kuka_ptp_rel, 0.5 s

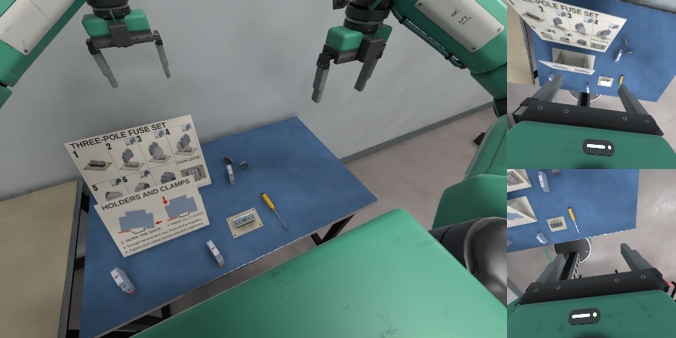R joints 102 72 -71 118 -71 115 -129, 435 -374 491, 0 0 -100, 0 -100 0, 110. L joints 96 9 -66 65 85 -115 57, 668 29 496, 0 0 -100, 0 -100 0, 110. Torso joints 738. Base. Camera 122 -26 724, 58 -26 -77, -40 -92 0

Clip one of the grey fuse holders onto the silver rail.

R: PTP_REL {A1 0.57, A2 -0.58, A3 0.25, A4 0.88, A5 0.69, A6 0.30, A7 1.62}
L: PTP_REL {A1 -0.20, A2 1.34, A3 0.50, A4 2.03, A5 0.45, A6 -0.24, A7 0.74}
SET_base({forward 48.0, left -94.4, turn_left 0.01})
